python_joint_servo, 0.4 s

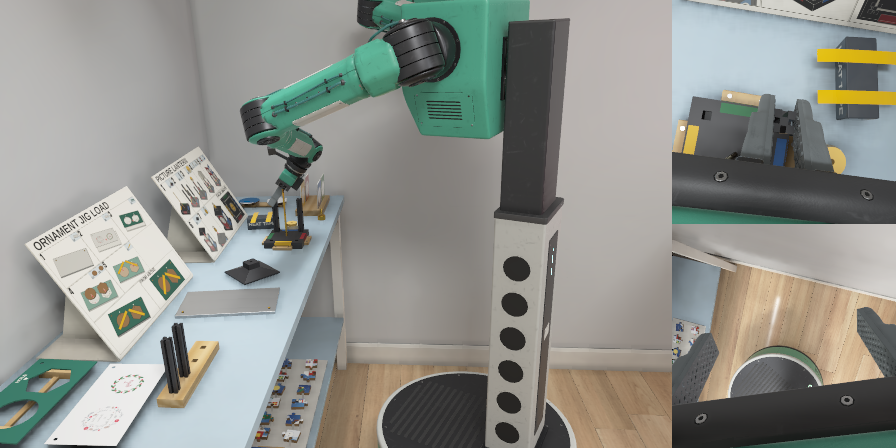R joints 105 1 78 143 91 94 -103, 228 -548 464, 30 -19 -93, -66 -75 -6, 110. L joints 69 12 -104 80 35 -78 -69, 663 38 124, 54 25 -81, 43 -90 0, 15. Torso joints 797. Base. Camera -455 1359 637, 52 -78 -33, -84 -54 -5
right.servo_j([1.826, 0.026, 1.353, 2.493, 1.592, 1.635, -1.806])
right.gripper.move(0.110)
left.servo_j([1.206, 0.201, -1.822, 1.390, 0.614, -1.370, -1.212])
left.gripper.move(0.015)
torso.move(0.797)
base.move(0.000, 0.000, 0.000)

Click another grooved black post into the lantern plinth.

right.servo_j([1.831, 0.033, 1.347, 2.494, 1.586, 1.638, -1.815])
left.servo_j([1.216, 0.214, -1.813, 1.416, 0.628, -1.383, -1.219])
left.gripper.move(0.000)
